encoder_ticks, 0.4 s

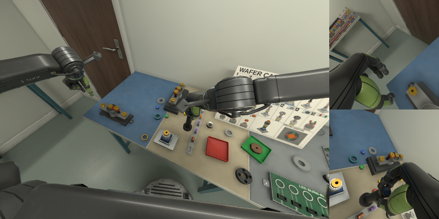R joints 116 39 -105 137 -112 70 -96, 371 -68 193, 0 -1 -100, 94 34 -1, 16, tips 15 31 124, 24 62 125, 5 63 125, -10 43 56, -22 42 50. L joints 118 68 -119 106 -118 89 -83, 482 439 174, 0 0 -100, -51 -86 0, 41, tips 15 -19 124, 24 -74 125, 6 -75 125, -10 -40 66, -22 -39 60. Torso joints 431. Base. Head 6 50. Camera 99 9 545, 63 6 -77, 10 -99 0
3373,2492,854,3604,777,2846,956,16,15,31,124,24,62,125,5,63,125,-10,43,56,-22,42,50,3391,2819,695,3252,707,3058,1100,41,15,-19,124,24,-74,125,6,-75,125,-10,-40,66,-22,-39,60,431,0,0,2048,2114,2622

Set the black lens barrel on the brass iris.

3332,2404,891,3527,850,2663,653,1,17,48,119,22,52,122,5,54,121,-11,42,56,-22,42,51,3391,2819,695,3254,707,3058,1101,41,15,-19,124,24,-75,125,6,-76,126,-10,-40,66,-21,-40,59,431,0,0,2048,2113,2622
